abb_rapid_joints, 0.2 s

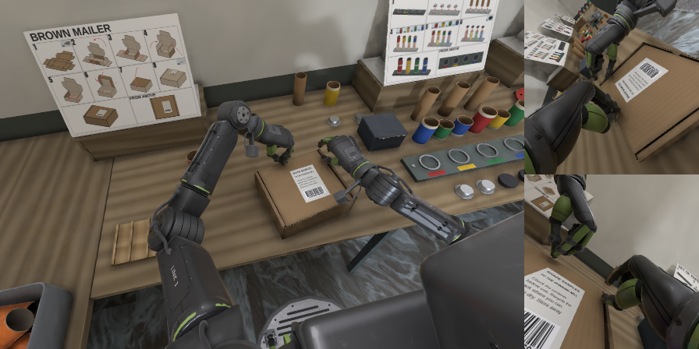R joints 21 33 -41 121 -16 -47 52, 535 -100 111, 68 17 -71, 69 18 70, 12, tips 16 27 125, 15 65 126, 6 43 74, -10 40 66, -21 39 60. L joints 63 20 -50 75 86 -81 -47, 532 32 108, 0 -7 -100, -2 100 -7, 0, tips 16 -44 120, 25 -51 126, 5 -46 123, -10 -42 58, -22 -41 53. Torso joints 382. Base. Camera 82 173 686, 58 -10 -81, -21 -98 -3
T_ROB_R: MoveAbsJ [20.8,32.8,-40.5,120.5,-15.8,-47.5,52.2], vmax, fine, tool0;
T_ROB_R: g_MoveTo 11.9;
T_ROB_R: Set_thumb [15.7,27.0,125.4];
T_ROB_R: Set_index [15.1,64.5,125.8];
T_ROB_R: Set_middle [6.4,43.3,73.8];
T_ROB_R: Set_ring [-9.9,40.3,66.0];
T_ROB_R: Set_little [-21.1,39.4,59.5];
T_ROB_L: MoveAbsJ [62.7,20.4,-49.7,74.7,86.4,-80.9,-47.2], vmax, fine, tool0;
T_ROB_L: g_MoveTo 0.0;
T_ROB_L: Set_thumb [16.0,-44.3,120.2];
T_ROB_L: Set_index [24.7,-50.9,125.7];
T_ROB_L: Set_middle [5.3,-45.6,122.8];
T_ROB_L: Set_ring [-10.0,-41.9,58.0];
T_ROB_L: Set_little [-21.6,-40.7,52.6];
Set_torso [381.7];
Set_base [0.0,0.0,0.0];

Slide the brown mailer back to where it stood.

T_ROB_R: MoveAbsJ [22.8,32.3,-41.4,121.8,-13.8,-51.0,50.3], vmax, fine, tool0;
T_ROB_R: g_MoveTo 23.1;
T_ROB_R: Set_thumb [11.7,15.0,126.4];
T_ROB_R: Set_index [14.9,64.9,125.7];
T_ROB_R: Set_middle [6.3,43.4,73.8];
T_ROB_R: Set_ring [-9.9,40.2,65.6];
T_ROB_R: Set_little [-20.9,39.4,59.6];
T_ROB_L: MoveAbsJ [57.4,27.2,-47.2,88.9,85.9,-78.2,-38.7], vmax, fine, tool0;
T_ROB_L: Set_thumb [14.1,-38.9,121.8];
T_ROB_L: Set_index [24.2,-49.9,125.4];
T_ROB_L: Set_middle [5.5,-49.7,124.7];
T_ROB_L: Set_ring [-10.1,-41.7,59.6];
T_ROB_L: Set_little [-20.9,-41.1,54.2];
Set_base [0.1,0.0,0.0];
